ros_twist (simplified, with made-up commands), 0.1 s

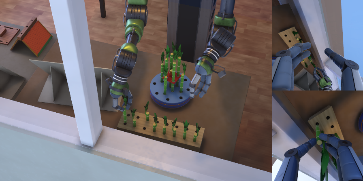R 715 -48 190, 6 16 -98, -94 34 0, 5, tips 0 -10 146, 12 12 147, -12 11 147. L 684 257 388, 54 -7 -84, 78 -33 53, 34, tips 0 26 145, 12 -24 146, -12 -25 147. Base. Camera 1700 464 1602, -59 -27 -76, -39 92 -2

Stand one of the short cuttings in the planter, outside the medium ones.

right_twist: {linear: {x: -0.134, y: 0.041, z: 0.025}, angular: {x: -0.03, y: 0.08, z: 0.44}}
right_gripper: {position: 0.000}
right_thumb: {thumb_x: 0.000, thumb_y: 0.000, thumb_z: 0.000}
right_index: {index_x: 0.000, index_y: 0.000, index_z: 0.000}
right_middle: {middle_x: 0.000, middle_y: 0.000, middle_z: 0.000}
left_twist: {linear: {x: 0.000, y: 0.000, z: 0.000}, angular: {x: 0.00, y: 0.00, z: 0.00}}
left_gripper: {position: 0.034}
left_thumb: {thumb_x: 0.000, thumb_y: 0.000, thumb_z: 0.000}
left_index: {index_x: 0.000, index_y: 0.000, index_z: 0.000}
left_middle: {middle_x: 0.000, middle_y: 0.000, middle_z: 0.000}
cmd_vel: {linear: {x: 0.000, y: 0.000}, angular: {z: 0.00}}
